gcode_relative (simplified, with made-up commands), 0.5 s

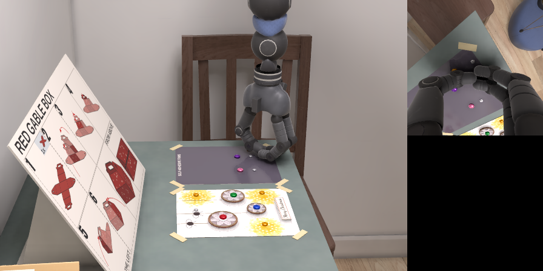R 394 -590 805, 0 0 -100, -17 99 0, 0, tips 0 -9 157, 15 7 159, -15 6 158. Base. Camera 1353 211 1426, -63 -66 -42, -73 69 1

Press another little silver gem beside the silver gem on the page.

G91 G1 X0.0 Y-0.5 Z12.8
M100 (thumb) 0.0 1.9 -0.5
M100 (index) 0.0 0.3 0.5
M100 (middle) 0.0 -2.6 -0.3
